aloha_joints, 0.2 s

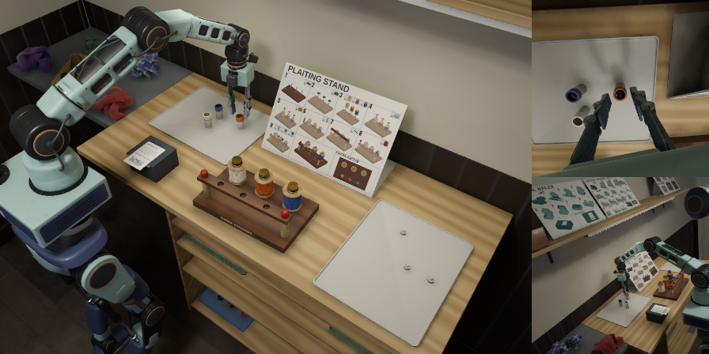R joints 12 60 9 61 -9 59 -15, 670 -82 85, -1 0 -100, 22 -98 0, 42. Torso joints 444. Base. Camera -352 -980 1103, 56 43 -71, 60 -80 -1
[0.207, 1.055, 0.160, 1.068, -0.161, 1.035, -0.263, 0.30, 0.444, 0.000, 0.000, 0.000]

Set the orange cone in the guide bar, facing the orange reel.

[0.205, 1.076, 0.157, 1.068, -0.163, 1.014, -0.262, 0.30, 0.444, 0.000, 0.000, 0.000]
